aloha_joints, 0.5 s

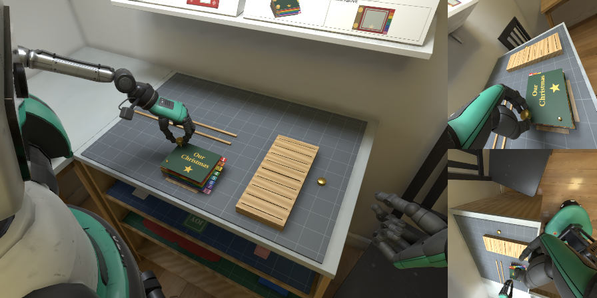R joints 60 66 -52 105 -69 67 -52, 500 -152 237, 18 97 -13, 1 -13 -99, 6, tips 15 32 124, 15 63 126, 7 44 74, -10 40 66, -21 39 60. L joints 38 105 -60 122 106 -27 -27, 377 362 85, 0 0 -100, -82 57 0, 17, tips 15 -31 124, 24 -64 125, 6 -63 125, -10 -41 60, -22 -40 55. Torso joints 283. Base. Camera 142 -237 667, 38 59 -71, 81 -59 -6
[0.672, 1.835, -1.047, 2.125, 1.850, -0.465, -0.479, 0.18, 0.015, -0.031, 0.124, 0.024, -0.064, 0.125, 0.006, -0.063, 0.125, -0.010, -0.041, 0.060, -0.022, -0.040, 0.055, 1.053, 1.152, -0.905, 1.826, -1.196, 1.165, -0.901, 0.06, 0.015, 0.032, 0.124, 0.015, 0.063, 0.126, 0.007, 0.044, 0.074, -0.010, 0.040, 0.066, -0.021, 0.039, 0.060, 0.283, 0.000, 0.000, 0.000]

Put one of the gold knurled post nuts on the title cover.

[0.589, 1.870, -0.995, 2.195, 1.478, -0.393, 0.053, 0.02, 0.015, -0.035, 0.123, 0.023, -0.062, 0.124, 0.006, -0.060, 0.124, -0.011, -0.041, 0.060, -0.022, -0.040, 0.054, 1.054, 1.152, -0.905, 1.826, -1.196, 1.166, -0.900, 0.07, 0.015, 0.032, 0.124, 0.015, 0.062, 0.125, 0.007, 0.044, 0.074, -0.010, 0.040, 0.065, -0.021, 0.039, 0.060, 0.283, 0.000, 0.000, 0.000]
